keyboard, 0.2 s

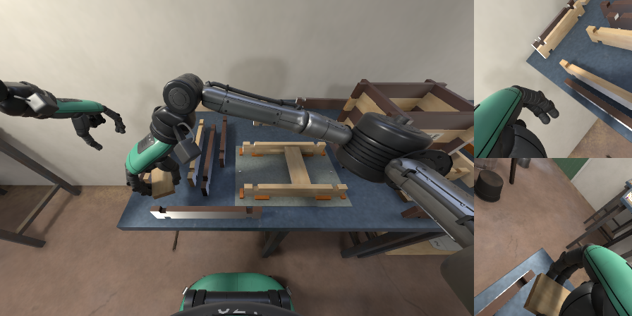R -173 322 193, 0 100 0, -94 0 -34, 42, tips 15 18 124, 24 74 125, 6 75 125, -10 43 56, -22 42 51. L -366 310 342, 0 100 0, -34 0 -94, 59, tips 15 -10 125, 24 -83 125, 7 -83 125, -10 -40 66, -21 -40 59. Base. Head 0 41. Camera 421, 0 76 65, 100 0 0

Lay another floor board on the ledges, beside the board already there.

R> x14 B 0 -2 -0.2
